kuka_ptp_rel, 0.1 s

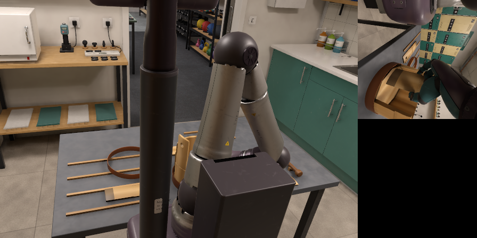R joints 45 18 -34 135 55 87 131, 279 -139 133, 82 2 -57, -4 100 -2, 34, tips 14 14 124, 15 80 126, 6 45 63, -10 43 56, -22 41 51. Torso joints 669. Base. Camera -422 251 729, 83 -30 -47, -31 -95 7

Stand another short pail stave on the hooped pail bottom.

PTP_REL {A1 0.00, A2 0.11, A3 0.04, A4 0.04, A5 0.21, A6 -0.01, A7 0.07}
GRIP(19.2)
